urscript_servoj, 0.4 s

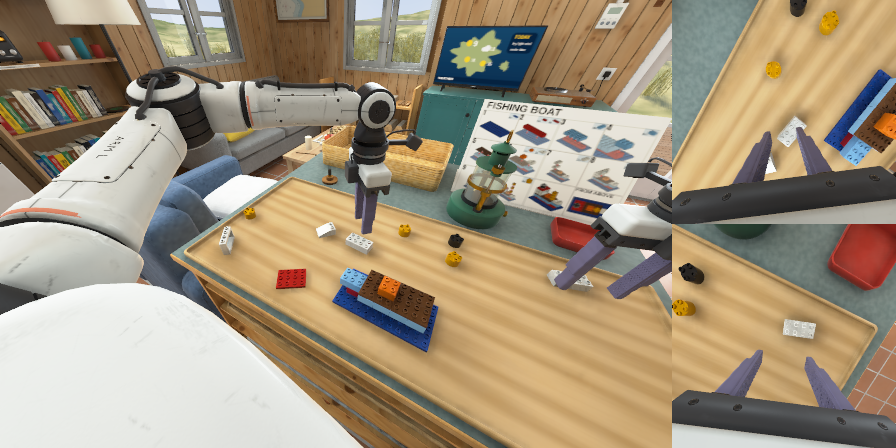R joints 103 18 -109 50 -71 86 6, 616 -190 70, 1 0 -100, 40 -91 0, 77. L joints 107 43 -104 89 101 -87 3, 517 247 76, 3 0 -100, -66 -75 -2, 45. Torso joints 274. Base. Camera 138 50 432, 61 45 -65, 59 -80 0
servoj([1.8001, 0.3197, -1.9106, 0.8812, -1.2376, 1.5045, 0.0987]) # right
rq_move(101) # right
servoj([1.8626, 0.7571, -1.8184, 1.5522, 1.7636, -1.5137, 0.0461]) # left
rq_move(165) # left
set_torso([0.274])
set_base([0.000, 0.000, 0.0000])

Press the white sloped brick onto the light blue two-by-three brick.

servoj([1.7989, 0.3196, -1.9108, 0.8812, -1.2376, 1.5039, 0.0985]) # right
servoj([1.8445, 0.7326, -1.8391, 1.4280, 1.7807, -1.5165, -0.1843]) # left
set_base([0.000, 0.000, 0.0003])
